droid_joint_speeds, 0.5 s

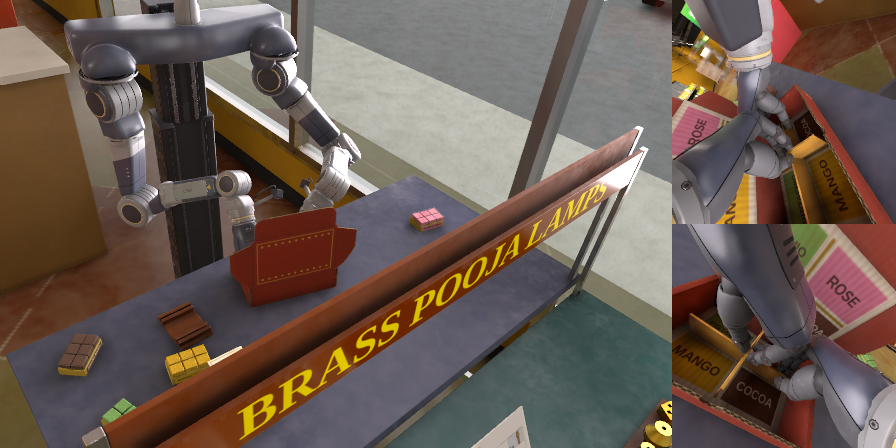R joints -27 10 -17 102 -26 -83 47, 432 3 38, 6 3 -100, 99 -10 5, 0, tips 16 41 124, 24 54 125, 7 54 125, -10 43 56, -22 41 51. L joints 47 43 -76 93 74 -75 -64, 439 70 58, 13 -7 -99, 8 99 -6, 0, tips 15 -40 124, 24 -52 125, 6 -54 125, -10 -43 56, -22 -42 51. Torso joints 586. Base. Camera 1360 -401 963, -66 45 -60, 51 86 7

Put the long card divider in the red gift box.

[0.00, 0.00, 0.00, 0.00, 0.00, 0.00, 0.00, 1.00, 0.000, 0.000, 0.000, 0.000, 0.000, 0.000, 0.000, 0.000, 0.000, 0.000, 0.000, 0.000, 0.000, 0.000, 0.000, 0.00, 0.03, 0.00, 0.02, 0.02, -0.01, 0.03, 0.89, -0.003, 0.028, 0.005, 0.003, -0.024, 0.004, 0.000, -0.018, 0.003, 0.000, 0.002, 0.003, 0.001, 0.002, 0.002, 0.000, 0.000, 0.000, 0.000]
